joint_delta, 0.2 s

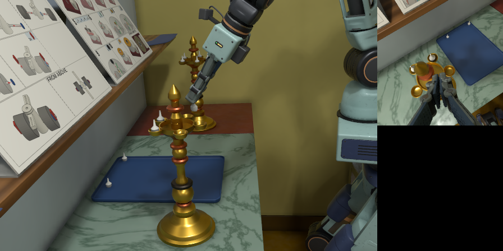R joints -21 12 41 105 -47 59 88, 423 343 366, 57 -5 -82, -10 -100 -1, 2. Torso joints 365. Base. Camera 110 1185 630, 34 -87 -36, -94 -34 -7

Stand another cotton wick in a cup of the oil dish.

R464512506494489528542499 B500500500
